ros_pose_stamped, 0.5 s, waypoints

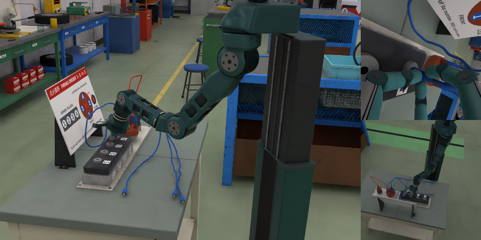R 429 -495 971, 4 -79 -62, -43 -57 70, 12, tips 0 -7 145, 14 8 150, -16 9 151. Base. Camera 574 1256 1659, -23 -91 -34, -97 23 3
pose: {position: {x: 0.4290, y: -0.4950, z: 0.9705}, orientation: {x: 0.879, y: -0.190, z: 0.115, w: 0.422}}
gripper: {position: 0.0116}
thumb: {thumb_x: 0.0000, thumb_y: -0.0074, thumb_z: 0.1454}
index: {index_x: 0.0143, index_y: 0.0083, index_z: 0.1502}
middle: {middle_x: -0.0160, middle_y: 0.0092, middle_z: 0.1506}
base: {forward: 0.0000, left: 0.0000, turn_left: 0.000}

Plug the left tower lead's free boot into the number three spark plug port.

pose: {position: {x: 0.4311, y: -0.4647, z: 0.9955}, orientation: {x: 0.879, y: -0.190, z: 0.116, w: 0.423}}
gripper: {position: 0.0266}
thumb: {thumb_x: 0.0000, thumb_y: -0.0213, thumb_z: 0.1512}
index: {index_x: 0.0190, index_y: 0.0113, index_z: 0.1523}
middle: {middle_x: -0.0186, middle_y: 0.0106, middle_z: 0.1518}
